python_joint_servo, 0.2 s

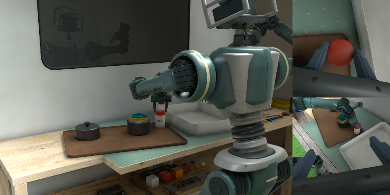R joints 92 104 -46 124 -40 75 -26, 302 -293 1272, 47 68 -57, 85 -53 7, 110. L joints 73 4 -79 63 -122 67 28, 609 -62 923, 40 -24 -89, -52 -85 0, 52. Torso joints 417. Base. Camera -766 927 1338, 82 -53 -20, -55 -84 0
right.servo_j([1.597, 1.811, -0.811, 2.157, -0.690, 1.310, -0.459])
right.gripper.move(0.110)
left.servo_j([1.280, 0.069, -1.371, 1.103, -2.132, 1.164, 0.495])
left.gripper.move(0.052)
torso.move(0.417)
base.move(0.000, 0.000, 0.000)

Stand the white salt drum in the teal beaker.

left.servo_j([1.287, 0.069, -1.368, 1.109, -2.130, 1.173, 0.502])
left.gripper.move(0.043)
